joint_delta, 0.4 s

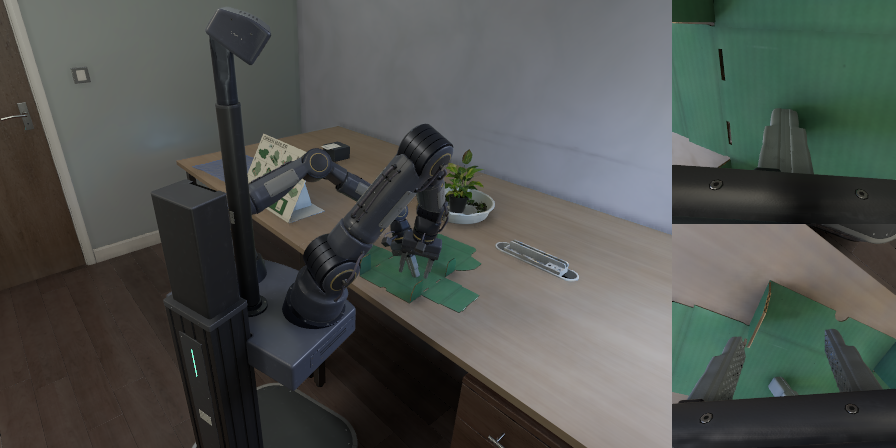R joints 23 24 11 115 -23 41 -18, 393 -268 104, 0 16 -99, -38 91 15, 65. L joints -25 82 13 56 -5 44 17, 506 -226 15, -10 -47 -88, 21 85 -48, 0. Torso joints 481. Base. Camera -651 -725 848, 72 52 -46, 58 -81 0

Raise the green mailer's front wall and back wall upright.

R530503524493463509353514 L499513498495498498499500 T499 B500500500
